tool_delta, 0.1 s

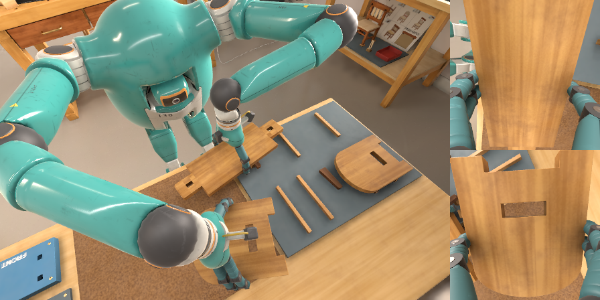R -19 506 124, 31 93 20, 11 17 -98, 126, tips 0 -81 141, 12 82 141, -12 82 141. L -22 574 386, 0 100 0, 60 -1 -80, 114, tips 0 65 147, 12 -66 147, -12 -65 147. Base. Camera 1445, -6 81 58, 100 8 0

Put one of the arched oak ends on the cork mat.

R492493471506509528500t500532509i500475508m500472509 L495504500500500501485t500465501i500527503m500527503 B500500500
